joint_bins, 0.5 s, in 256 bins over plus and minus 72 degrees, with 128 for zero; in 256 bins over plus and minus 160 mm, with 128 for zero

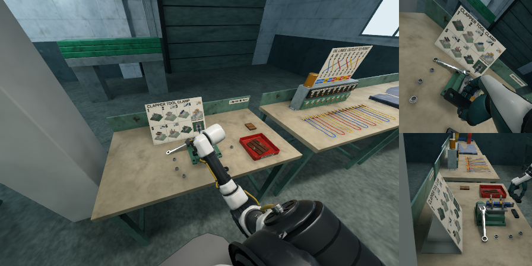R joints 13 17 116 7 -94 19, 471 -322 1026, -1 0 -100, 97 -25 -1, 23, tips 15 28 124, 24 65 125, 6 65 125, -10 43 56, -22 42 51. Torso joints 456. Base. Camera 63 -49 1568, 65 -41 -65, -53 -85 0

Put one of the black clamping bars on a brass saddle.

152 136 88 138 144 118 21 128 128 128 128 128 128 128 128 128 128 128 128 128 128 128 128 128 128 128
